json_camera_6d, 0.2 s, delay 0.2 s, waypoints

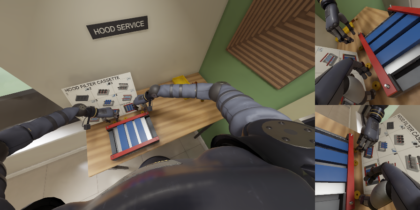R -118 27 743, -1 52 85, -99 -11 6, 36, tips 15 22 124, 23 72 125, 6 72 125, -10 40 66, -21 39 60. L -318 109 746, 0 53 85, -93 32 -20, 34, tips 15 -23 124, 24 -71 125, 6 -71 125, -9 -40 66, -21 -39 59. Base. Head -18 58. Camera 747, 0 -53 -85
{"right": {"position": [-0.118, 0.027, 0.743], "rotation": [-0.125, 0.845, -0.521, -0.992, -0.113, 0.057], "gripper": 0.036, "thumb": [0.015, 0.022, 0.124], "index": [0.023, 0.072, 0.125], "middle": [0.006, 0.072, 0.125], "ring": [-0.010, 0.040, 0.066], "little": [-0.021, 0.039, 0.060]}, "left": {"position": [-0.318, 0.109, 0.746], "rotation": [0.380, 0.786, -0.489, -0.925, 0.323, -0.200], "gripper": 0.034, "thumb": [0.015, -0.023, 0.124], "index": [0.024, -0.071, 0.125], "middle": [0.006, -0.071, 0.125], "ring": [-0.009, -0.040, 0.066], "little": [-0.021, -0.039, 0.059]}, "base": [0.000, 0.000, 0.000], "head": [-0.315, 1.013]}

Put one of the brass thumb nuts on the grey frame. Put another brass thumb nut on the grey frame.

{"right": {"position": [-0.114, 0.029, 0.769], "rotation": [0.165, 0.835, -0.525, -0.986, 0.138, -0.091], "gripper": 0.037, "thumb": [0.015, 0.021, 0.125], "index": [0.023, 0.073, 0.125], "middle": [0.006, 0.073, 0.125], "ring": [-0.010, 0.040, 0.066], "little": [-0.021, 0.039, 0.060]}, "left": {"position": [-0.319, 0.109, 0.746], "rotation": [0.379, 0.792, -0.479, -0.925, 0.318, -0.206], "gripper": 0.036, "thumb": [0.015, -0.021, 0.125], "index": [0.024, -0.072, 0.125], "middle": [0.006, -0.072, 0.125], "ring": [-0.010, -0.040, 0.066], "little": [-0.021, -0.039, 0.060]}, "base": [0.000, 0.000, -0.001], "head": [-0.318, 1.011]}
